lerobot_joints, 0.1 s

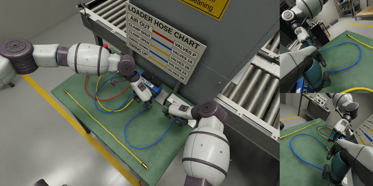R joints 100 42 -77 61 115 -78 -78, 839 -287 947, 0 0 -100, -3 100 0, 8, tips 24 38 133, 26 79 135, 9 54 93. L joints 106 20 -92 70 113 -53 -50, 810 -102 930, 2 -5 -100, -3 100 -5, 8, tips 24 -38 133, 26 -79 135, 8 -54 93. Torso joints 470. Base. Camera 461 -324 1746, 42 29 -86, 65 -76 6
{"right_j1.pos": 100.0, "right_j2.pos": 41.9, "right_j3.pos": -76.7, "right_j4.pos": 61.0, "right_j5.pos": 115.2, "right_j6.pos": -78.5, "right_j7.pos": -77.8, "right_grip.pos": 7, "right_thumb_x.pos": 23.8, "right_thumb_y.pos": 38.0, "right_thumb_z.pos": 133.3, "right_index_x.pos": 26.0, "right_index_y.pos": 79.2, "right_index_z.pos": 135.1, "right_middle_x.pos": 8.7, "right_middle_y.pos": 54.3, "right_middle_z.pos": 93.1, "left_j1.pos": 105.7, "left_j2.pos": 19.9, "left_j3.pos": -92.1, "left_j4.pos": 69.9, "left_j5.pos": 113.3, "left_j6.pos": -52.7, "left_j7.pos": -49.8, "left_grip.pos": 7, "left_thumb_x.pos": 24.1, "left_thumb_y.pos": -38.1, "left_thumb_z.pos": 133.3, "left_index_x.pos": 26.1, "left_index_y.pos": -79.0, "left_index_z.pos": 135.3, "left_middle_x.pos": 8.5, "left_middle_y.pos": -54.4, "left_middle_z.pos": 93.0, "t1.pos": 470.2, "forward.pos": 0.0, "left.pos": 0.0, "turn_left.pos": 0.0}

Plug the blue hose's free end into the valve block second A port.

{"right_j1.pos": 100.1, "right_j2.pos": 40.8, "right_j3.pos": -77.1, "right_j4.pos": 63.2, "right_j5.pos": 114.7, "right_j6.pos": -76.8, "right_j7.pos": -74.9, "right_grip.pos": 7, "right_thumb_x.pos": 23.4, "right_thumb_y.pos": 37.3, "right_thumb_z.pos": 132.9, "right_index_x.pos": 25.8, "right_index_y.pos": 79.0, "right_index_z.pos": 135.0, "right_middle_x.pos": 8.7, "right_middle_y.pos": 53.9, "right_middle_z.pos": 93.0, "left_j1.pos": 104.1, "left_j2.pos": 25.9, "left_j3.pos": -88.8, "left_j4.pos": 72.7, "left_j5.pos": 115.9, "left_j6.pos": -52.0, "left_j7.pos": -54.1, "left_grip.pos": 7, "left_thumb_x.pos": 24.2, "left_thumb_y.pos": -37.4, "left_thumb_z.pos": 132.6, "left_index_x.pos": 25.9, "left_index_y.pos": -79.1, "left_index_z.pos": 135.2, "left_middle_x.pos": 8.5, "left_middle_y.pos": -54.4, "left_middle_z.pos": 93.2, "t1.pos": 470.4, "forward.pos": 0.2, "left.pos": 0.0, "turn_left.pos": 0.0}
